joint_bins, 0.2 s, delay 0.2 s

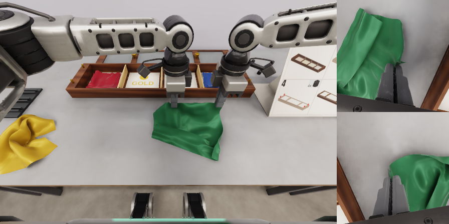R joints 111 40 -118 108 105 -74 -29, 411 -169 81, -6 0 -100, -100 0 6, 2. L joints 91 11 -93 89 95 -87 -12, 411 -19 80, -6 0 -100, 100 0 -6, 2. Torso joints 325. Base. Head 0 52. Camera 115 0 411, 61 0 -79, 0 -100 0

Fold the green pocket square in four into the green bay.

139 127 135 134 144 117 134 3 136 135 136 139 144 120 133 4 127 128 128 128 128 128
